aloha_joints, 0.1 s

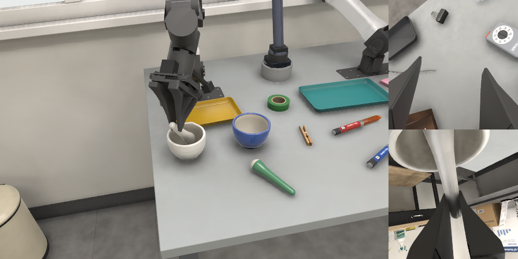R joints -8 -25 137 25 105 21, 346 -371 905, 62 -35 -70, 55 83 7, 15. L joints -25 -61 157 37 70 118, 293 305 927, 76 -2 -65, -47 -71 -53, 75. Camera 870 -401 1289, -79 10 -60, 17 98 -6
[-0.440, -1.059, 2.746, 0.652, 1.220, 2.054, 1.00, -0.148, -0.444, 2.388, 0.438, 1.829, 0.361, 0.20]

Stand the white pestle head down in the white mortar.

[-0.441, -1.059, 2.746, 0.652, 1.220, 2.054, 1.00, -0.144, -0.444, 2.418, 0.408, 1.833, 0.361, 0.06]
